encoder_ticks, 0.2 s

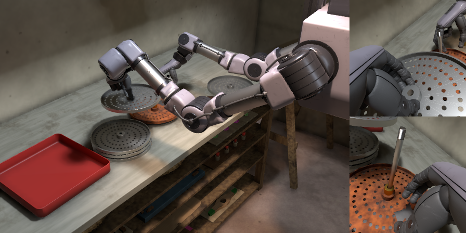R joints 50 -9 54 27 -79 -24, 675 -66 78, -19 26 -95, 80 60 1, 41, tips 15 19 125, 23 75 126, 5 75 125, -11 40 66, -27 38 59. L joints 49 3 74 36 -96 -19, 660 174 174, -15 -25 -96, -81 58 -3, 23, tips 15 -27 124, 22 -65 126, 5 -64 125, -12 -43 56, -28 -40 51. Torso joints 459. Base. Camera -219 1122 866, 50 -69 -52, -82 -58 -1
2613,1948,2666,2358,1146,1775,41,15,19,125,23,75,126,5,75,125,-11,40,66,-27,38,59,2607,2077,2891,2460,952,1834,23,15,-27,124,22,-65,126,5,-64,125,-12,-43,56,-28,-40,51,459,0,0,2048

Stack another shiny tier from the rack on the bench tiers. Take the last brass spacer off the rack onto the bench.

2688,1930,2520,2356,1225,1760,41,15,19,125,23,75,126,5,75,125,-11,40,66,-27,38,59,2576,2127,2868,2504,987,1792,8,20,-55,114,21,-48,120,5,-53,120,-12,-43,55,-27,-39,51,459,0,0,2048
